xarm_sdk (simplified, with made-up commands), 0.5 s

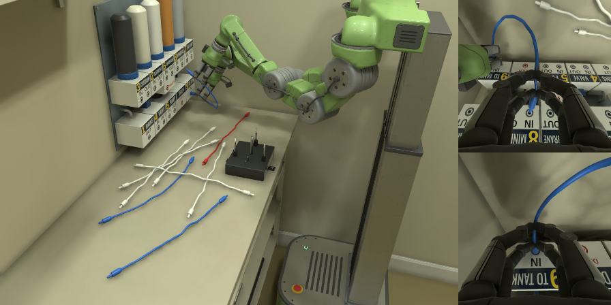R 700 -268 899, 49 0 -87, 1 100 0, 0, tips 18 -6 147, 18 7 148, -18 8 148, -18 -7 147. L 651 -127 1042, 50 -1 -86, 1 100 0, 0, tips 19 5 147, 18 -5 148, -18 -3 146, -18 9 145. Base. Camera 86 1354 1691, 24 -81 -54, -96 -29 1
right.set_servo_cartesian([700.4, -268.1, 899.3, 179.9, 29.5, 179.5])
right.set_gripper_position(0)
right.move_thumb(18.4, -6.3, 147.5)
right.move_index(18.4, 6.6, 147.9)
right.move_middle(-18.4, 7.6, 148.1)
right.move_ring(-18.4, -6.7, 146.8)
left.set_servo_cartesian([651.4, -127.1, 1041.9, -179.9, 30.2, 179.5])
left.set_gripper_position(0)
left.move_thumb(18.5, 4.6, 146.9)
left.move_index(18.4, -5.4, 147.6)
left.move_middle(-18.4, -3.0, 146.4)
left.move_ring(-18.4, 9.1, 145.5)
base.move(0.0, 0.0, 0.0)

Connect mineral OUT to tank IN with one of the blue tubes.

right.set_servo_cartesian([695.0, -267.8, 898.0, 180.2, 30.3, 179.6])
right.move_thumb(18.3, 34.1, 114.8)
right.move_index(18.4, -45.6, 96.4)
right.move_middle(-18.4, -46.3, 96.2)
right.move_ring(-18.4, 43.1, 98.9)
left.set_servo_cartesian([653.6, -127.1, 1040.3, -179.9, 30.0, 179.5])
left.move_thumb(18.5, -34.6, 114.7)
left.move_index(18.4, 45.0, 96.2)
left.move_middle(-18.4, 45.3, 97.8)
left.move_ring(-18.4, -38.3, 102.9)
base.move(0.9, -0.1, 0.1)
